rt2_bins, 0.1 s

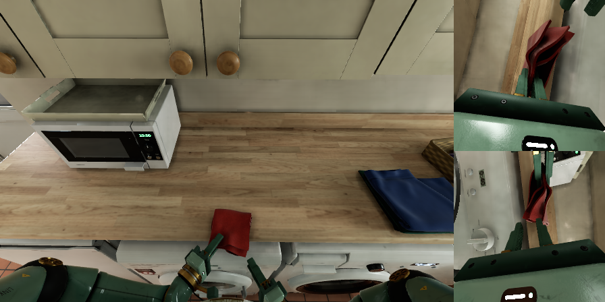R 256 -78 900, 87 46 -17, 15 9 99, 28. L 324 26 931, 80 -58 -12, -15 0 -99, 9. Base. Head 0 46. Camera 99 0 1583, 70 0 -72, 0 -100 0

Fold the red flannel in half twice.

0 129 126 130 129 125 130 191 128 128 128 128 128 128 242 128 128 128 128 128
